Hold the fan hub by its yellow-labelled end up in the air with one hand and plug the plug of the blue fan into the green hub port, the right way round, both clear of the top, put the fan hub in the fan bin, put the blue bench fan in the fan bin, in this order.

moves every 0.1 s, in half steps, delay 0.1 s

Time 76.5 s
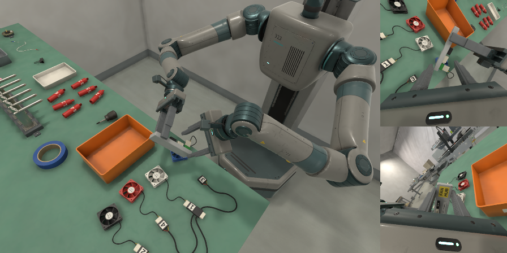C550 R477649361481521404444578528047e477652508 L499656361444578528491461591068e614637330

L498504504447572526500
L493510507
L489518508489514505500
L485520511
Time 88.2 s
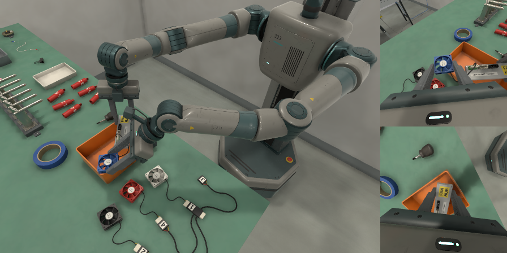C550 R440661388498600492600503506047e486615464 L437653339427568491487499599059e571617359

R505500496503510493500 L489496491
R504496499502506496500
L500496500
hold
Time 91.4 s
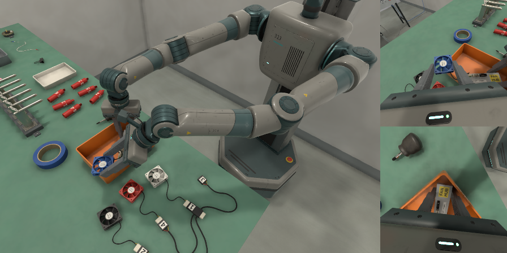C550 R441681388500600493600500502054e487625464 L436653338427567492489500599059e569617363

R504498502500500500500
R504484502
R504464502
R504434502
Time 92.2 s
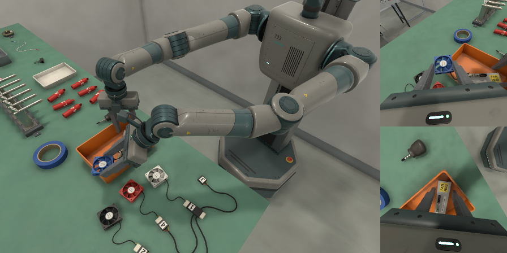C550 R440664389500600493600500502054e487615463 L435653339427567492489500599059e568617363

R474430583e469482552 L479518562500498500500
R466448603 L471524580500496500500
R462458614 L467528588498496501500
R462464611e461482590 L469528587498496501500
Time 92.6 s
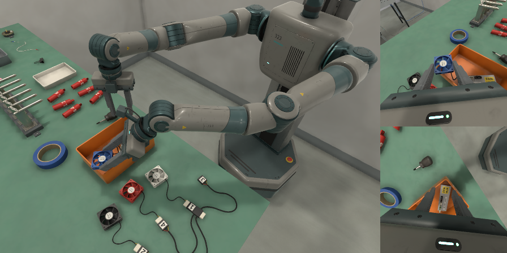C550 R436655401500600493600500502054e480614475 L431656348427567491487500599059e565618368

R465466602e469466587 L475524578
R474472583e476460569 L481518563501496502500
R481478563e486468549 L488512548
R491486541 L492508530
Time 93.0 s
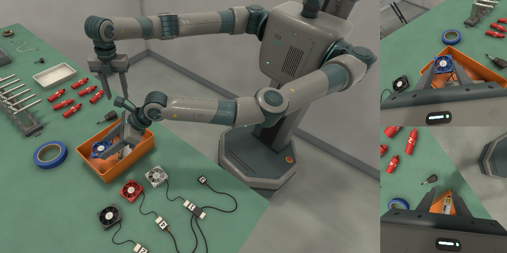C550 R429650418500600493600500502054e475609490 L426661361427567489485500599059e561620374

R495490524 L497504520
R499494513
L504498505
hold
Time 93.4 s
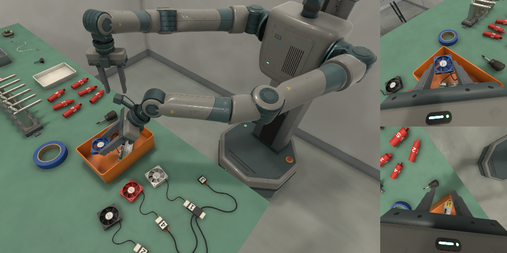C550 R428649421500600493600500502054e475608492 L425662364427567489485500599059e560621376

hold
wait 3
R503498498
hold
hold
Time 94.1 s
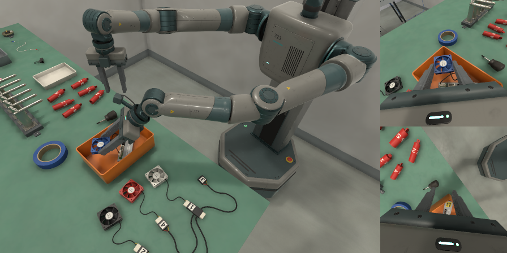C550 R428649421500600493600500502054e475608492 L425662364427567489485500599059e560621376

hold
hold
L504512502
L502526503
L501546504498502501500e493522517
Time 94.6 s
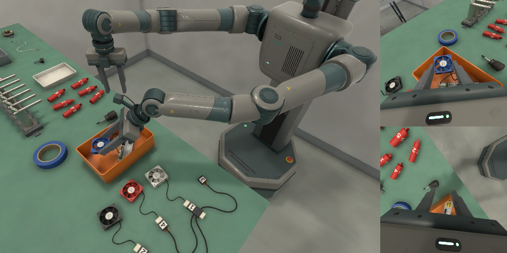C550 R428649421500600493600500502054e475608492 L425663364427567489485500599059e560622376

L501558504
L502560503
R504496499 L504556505
L504546505
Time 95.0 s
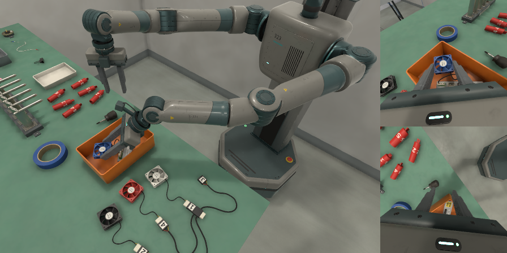C550 R428649421500600493600500502054e475608492 L424672364426567489486500599059e559626378

L505538504
L506526501500500500500
L506516501
hold
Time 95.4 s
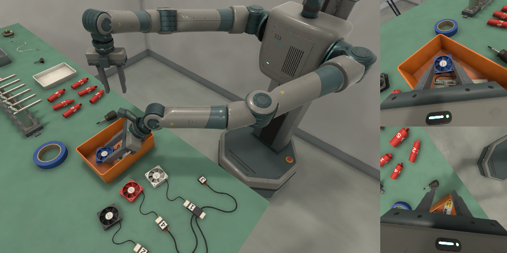C550 R428649421500600493600500502054e475608492 L424679365426567489486500599059e559629380

hold
hold
L507498503500500500510
L507498503500500500506
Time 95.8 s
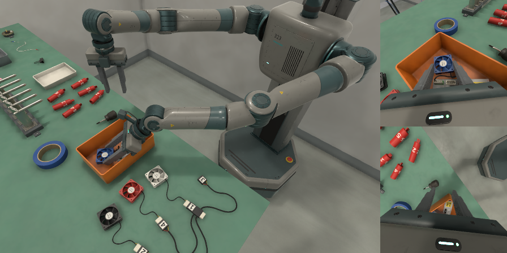C550 R428649421500600493600500502054e475608492 L424679365426567489486500599068e559629380

hold
hold
L507496500
L514480502
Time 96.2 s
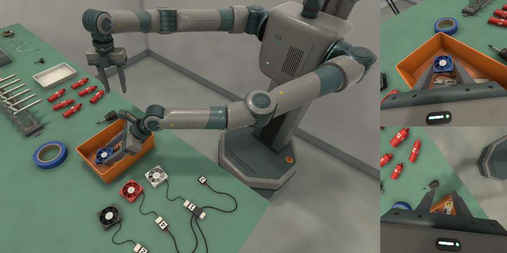C550 R428649421500600493600500502054e475608492 L424679365426567490486500599065e559629380

L522462504
L532436504
L540422503
L544412506
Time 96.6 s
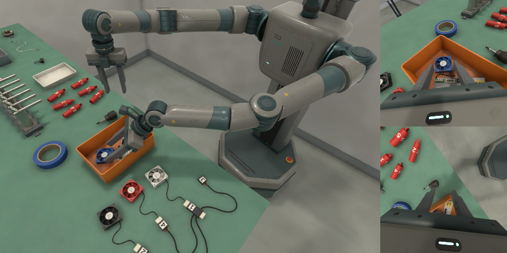C550 R428649421500600493600500502054e475608492 L428670365426567489486500599065e563626372

L546408506500502500503e533452447
L556410506
L568414502500500500507
L584420501
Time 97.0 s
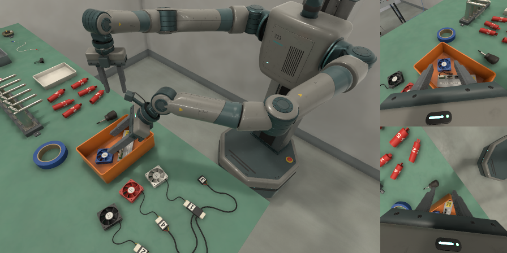C550 R428649421501600493600500502054e475607492 L435658366426566489486501599075e570618361

L594426501502500499504
L592436500
L582448500
L559464499
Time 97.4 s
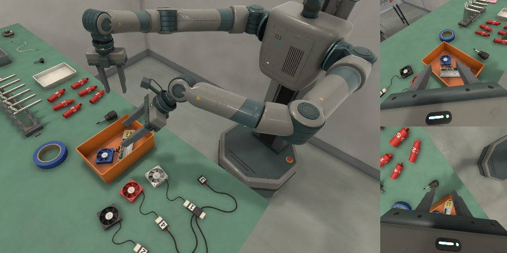C550 R428649421500600493600500502054e475607492 L449647366426566489486500599079e580613350

L542476499
L523486501
hold
hold
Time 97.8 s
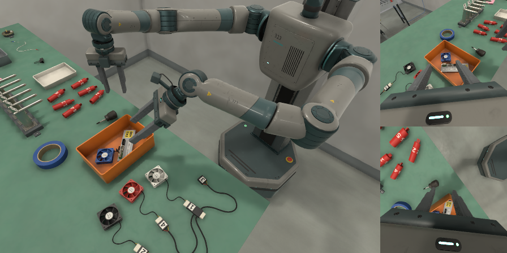C550 R428649421500600493600500502054e475607492 L454644366426567489486500599079e584611347

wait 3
L502498499
L499498498
hold
hold
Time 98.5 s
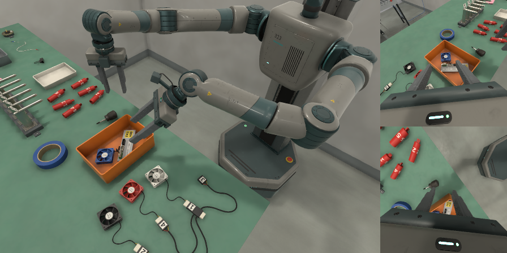C550 R428649421500600493600500502054e475607492 L454644366426567490486500599079e584611347

hold
L504498499
hold
hold
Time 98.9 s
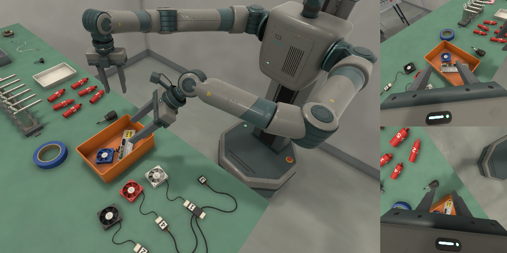C550 R428649421500600493600500502054e475607492 L454644366426567490486500599079e584611347

hold
hold
hold
hold
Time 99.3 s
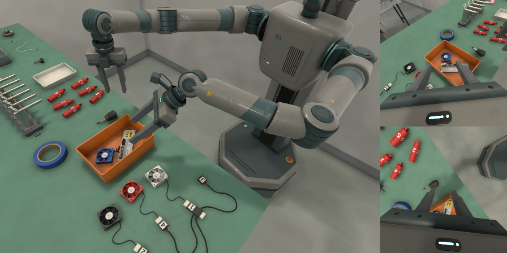C550 R428649421500600493600500502054e475607492 L454644366426567490486500599079e584611347

done
